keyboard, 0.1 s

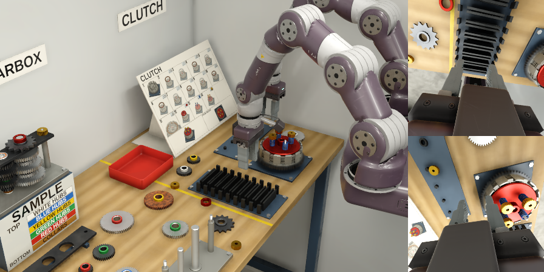R 214 885 1688, 1 100 -1, 82 -1 -57, 36. L 128 884 1401, 1 100 0, 54 0 84, 45. Base. Camera 1019, 0 50 87, 100 0 0

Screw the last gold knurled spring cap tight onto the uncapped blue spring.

R> a3 f3 w6 q4
